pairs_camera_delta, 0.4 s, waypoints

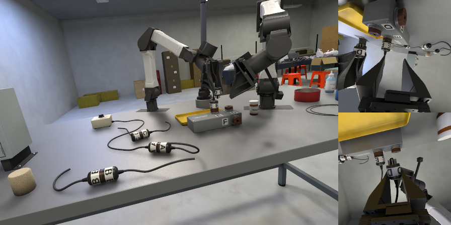R 200 -94 743, 25 61 -75, 97 -17 19, 31. L 223 -63 624, -75 52 42, -32 28 -91, 47. Camera 250, -12 -96 -26

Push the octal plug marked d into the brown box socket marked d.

R: position x=+19 y=+7 z=-37 rotation rx=+0.3 ry=+9.1 rz=+1.9 grip=-10 | L: position x=+12 y=-9 z=-36 rotation rx=+0.6 ry=-0.6 rz=+0.7
